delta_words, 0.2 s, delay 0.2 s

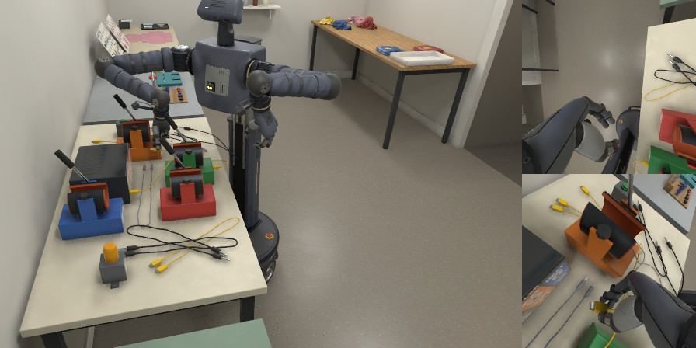R -421 803 1518, 4 89 -45, -28 44 85, 11, tips 16 29 125, 26 55 127, 6 54 125, -10 43 56, -22 42 51. L -7 579 1169, -43 74 52, -74 -62 27, 27, tips 15 -26 124, 24 -68 126, 6 -68 125, -10 -40 66, -22 -39 60. Base. Camera 1711, 2 52 85, 100 -4 0

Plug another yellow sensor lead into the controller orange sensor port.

R left 11 down 37 near 32 tipnear 9 ccw 3 tipright 3 close 11t501508498i498493498m500498499r500499505l501499503 L right 0 open 1t500500500i500499500m500499501r500500500l500500500 B500500500
